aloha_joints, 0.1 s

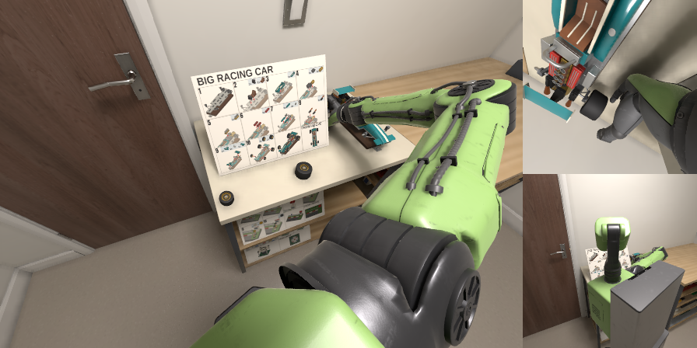R joints -38 95 75 1 -75, 512 -684 62, 96 -29 3, 3 -2 -100, 42, tips 15 8 124, 15 86 125, 6 44 74, -10 40 66. Torso joints 567. Base. Head -38 52. Camera 109 -47 515, 48 -38 -79, -61 -79 0
[-0.661, 1.663, 1.302, 0.022, -1.308, 0.44, 0.015, 0.008, 0.124, 0.015, 0.086, 0.125, 0.006, 0.044, 0.074, -0.010, 0.040, 0.066, 0.567, 0.000, 0.000, 0.000, -0.662, 0.909]

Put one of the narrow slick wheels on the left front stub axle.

[-0.661, 1.664, 1.305, 0.019, -1.308, 0.44, 0.015, 0.008, 0.124, 0.015, 0.086, 0.125, 0.006, 0.044, 0.074, -0.010, 0.040, 0.066, 0.583, 0.000, 0.000, 0.000, -0.662, 0.909]
